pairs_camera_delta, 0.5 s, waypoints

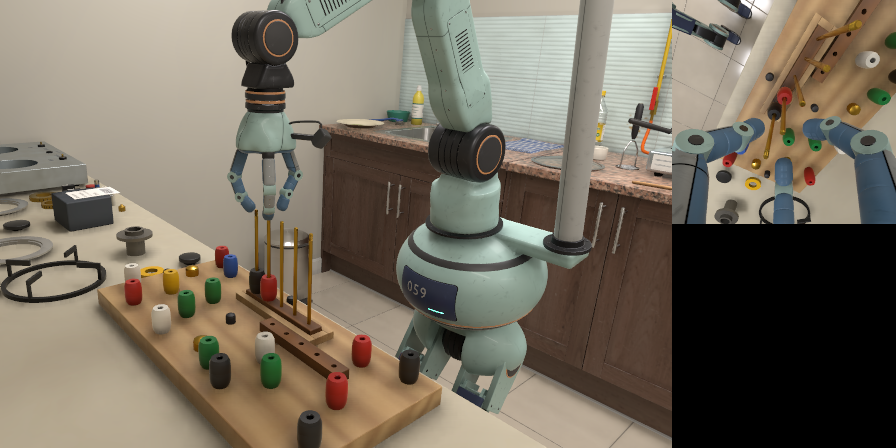R -110 -29 833, -3 94 33, -74 20 -64, 41, tips 0 -29 147, 24 14 146, -25 14 146. Base. Camera 450, 4 -95 -31

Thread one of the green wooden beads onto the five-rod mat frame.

position x=-81 y=+23 z=-12 rotation rx=-0.9 ry=+0.1 rz=-0.3 grip=+1 thumb thumb_x=+0 thumb_y=+0 thumb_z=+0 index index_x=+1 index_y=+0 index_z=+1 middle middle_x=-1 middle_y=+1 middle_z=+0
